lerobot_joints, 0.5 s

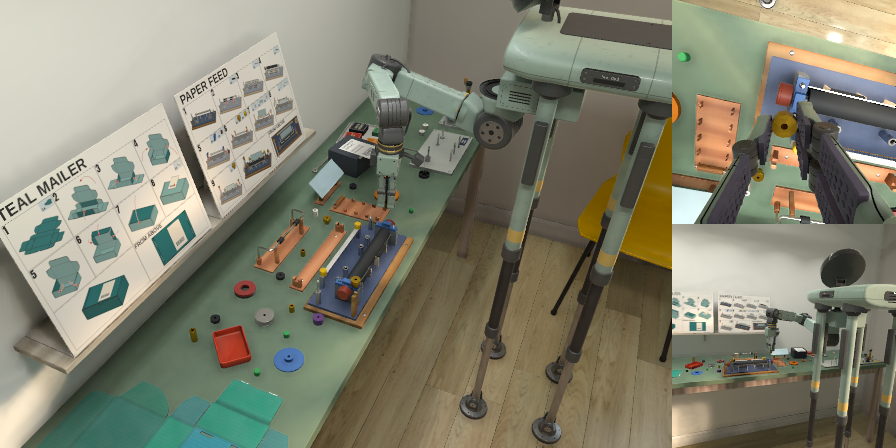R joints 6 102 -73 124 -71 97 -72, 425 318 932, 0 0 -100, -22 97 0, 22. Torso joints 620. Base. Camera -6 1540 1826, 34 -72 -61, -90 -43 0
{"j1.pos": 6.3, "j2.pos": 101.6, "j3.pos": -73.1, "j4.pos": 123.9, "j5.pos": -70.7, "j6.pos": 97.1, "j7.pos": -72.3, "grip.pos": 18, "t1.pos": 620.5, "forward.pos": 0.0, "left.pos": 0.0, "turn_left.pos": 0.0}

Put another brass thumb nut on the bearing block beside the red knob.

{"j1.pos": 4.0, "j2.pos": 100.5, "j3.pos": -73.2, "j4.pos": 124.3, "j5.pos": -71.5, "j6.pos": 97.5, "j7.pos": -107.5, "grip.pos": 12, "t1.pos": 620.6, "forward.pos": 0.0, "left.pos": 0.0, "turn_left.pos": 0.0}
